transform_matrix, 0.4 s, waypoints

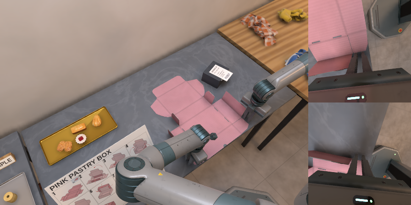R 471 -207 13, -1 -4 -100, -99 -10 2, 15. L 465 193 13, -1 5 -100, -100 7 1, 15. Base. Camera 244 514 1057, 47 -30 -83, -56 -83 -2
right matrix: 0.105 -0.994 -0.015 0.471 -0.994 -0.104 -0.039 -0.207 0.037 0.019 -0.999 0.013; gripper: 0.015
left matrix: -0.068 -0.998 -0.009 0.465 -0.997 0.067 0.048 0.193 -0.048 0.013 -0.999 0.013; gripper: 0.015
base: 0.000 0.000 0.000

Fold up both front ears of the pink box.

right matrix: 0.065 -0.980 0.188 0.468 -0.997 -0.071 -0.025 -0.204 0.038 -0.186 -0.982 0.016
left matrix: -0.025 -0.982 0.190 0.462 -0.999 0.032 0.033 0.188 -0.039 -0.189 -0.981 0.015
base: 0.000 0.000 -0.001
